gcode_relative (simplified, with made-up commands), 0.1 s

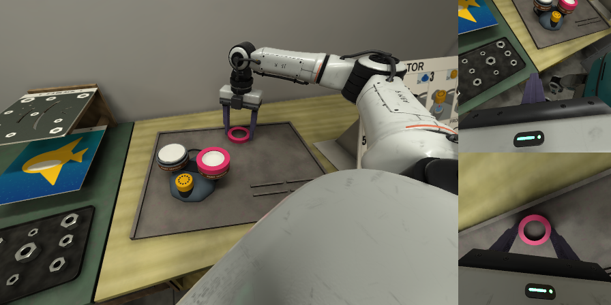R 477 -445 26, 0 0 -100, -91 -41 0, 83. L 337 164 107, 19 -62 -76, -78 -56 26, 0. Base. Head -44 43. Camera 130 -58 413, 53 -51 -68, -69 -72 0

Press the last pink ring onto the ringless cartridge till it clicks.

T1 G91 G1 X0.3 Y6.0 Z12.6 A0.0 B0.0 C0.3 S73.0
